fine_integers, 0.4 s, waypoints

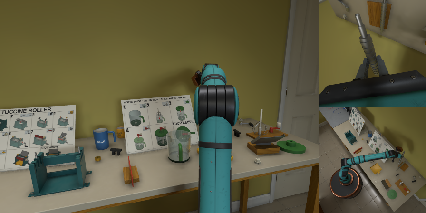R 717 -617 259, 56 -48 -68, 0 82 -57, 24. Base. Camera -181 274 472, 84 -49 -23, -51 -86 -3
71655,-61666,25920,-2300,24466,-7729,2434,0,0,0

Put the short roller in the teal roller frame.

70407,-45955,30480,-4780,22956,-8170,0,-1,3,0
